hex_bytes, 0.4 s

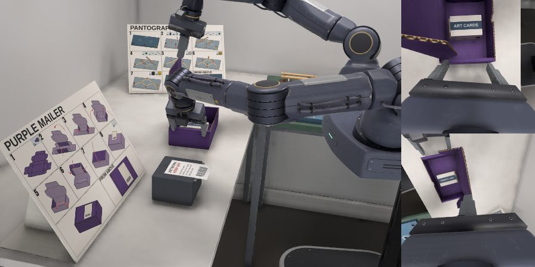R -49 398 1477, -20 98 6, -94 -21 26, 0. L -14 605 1334, 12 86 50, 96 3 -28, 91. Base. Camera 677, 2 42 91, 100 -4 0

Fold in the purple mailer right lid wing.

7EE80D80C800800800FF68008008008008008002B4800800800
